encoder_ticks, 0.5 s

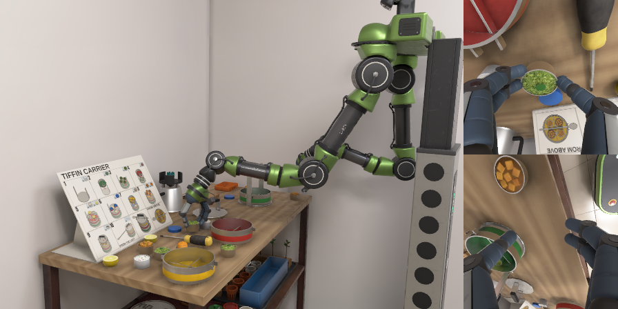R joints -21 -14 124 -24 -62 -144, 469 -116 913, 25 7 -97, -95 19 -23, 65, tips 0 -42 145, 12 41 147, -12 40 146. L joints 23 22 78 -27 -67 -121, 619 485 867, 18 -5 -98, 26 97 0, 42, tips 0 30 145, 12 -27 146, -12 -32 147. Torso joints 660. Base. Camera -259 1615 1342, 53 -83 -15, -84 -54 2
1805,1894,3459,1774,1344,413,65,0,-42,145,12,41,147,-12,40,146,2314,2298,2930,1745,1282,668,42,0,30,145,12,-27,146,-12,-32,147,660,0,0,2048

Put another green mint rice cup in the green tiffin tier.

1805,1894,3459,1774,1344,413,66,0,-42,145,12,41,147,-12,41,146,2185,2338,2973,1712,1168,709,27,0,23,143,12,-24,145,-12,-23,145,660,0,0,2048
